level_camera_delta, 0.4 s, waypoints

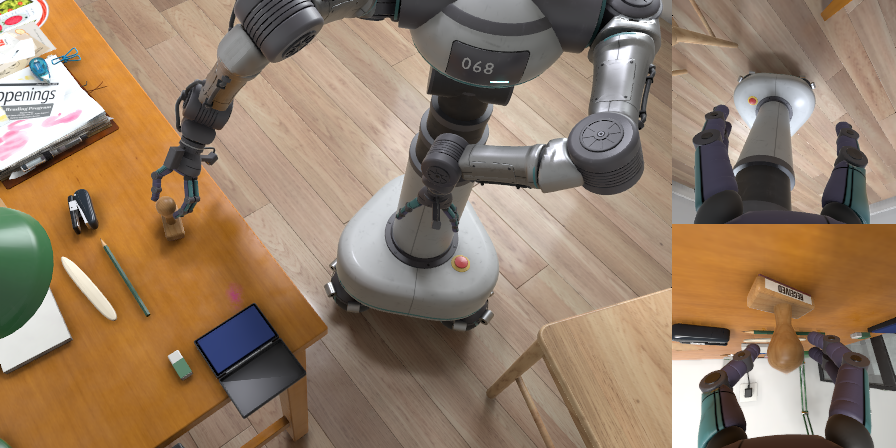R -241 804 517, -41 70 -58, 82 0 -57, 39, tips 0 -26 96, 8 24 96, -8 26 97. L 189 890 548, 0 100 0, -98 0 17, 83, tips 0 50 96, 8 -49 97, -8 -49 97. Camera 1577, 3 86 52, 100 -3 0

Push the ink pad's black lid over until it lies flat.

R509470505498501499501t500499500i500500501m500500500 L500500500
